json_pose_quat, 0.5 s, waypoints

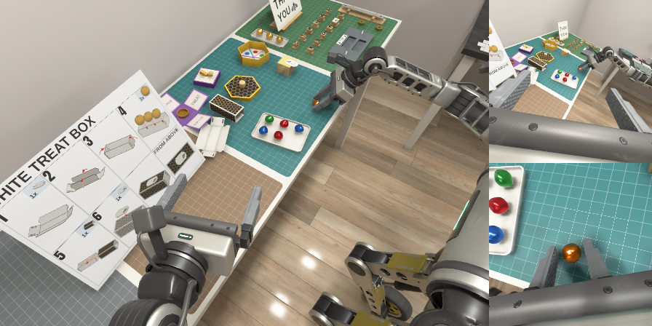R 550 -268 24, 49 32 -81, 54 -84 0, 38. L 430 281 326, 42 -87 -25, -88 -45 10, 110. Base. Camera 247 417 721, 38 -41 -83, -75 -66 -2
{"right": {"position": [0.550, -0.268, 0.024], "rotation": [0.089, -0.912, -0.268, -0.298], "gripper": 0.038}, "left": {"position": [0.430, 0.281, 0.326], "rotation": [0.353, 0.691, -0.385, 0.500], "gripper": 0.110}, "base": [0.000, 0.000, 0.000]}

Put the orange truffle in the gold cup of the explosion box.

{"right": {"position": [0.550, -0.268, 0.023], "gripper": 0.032}}
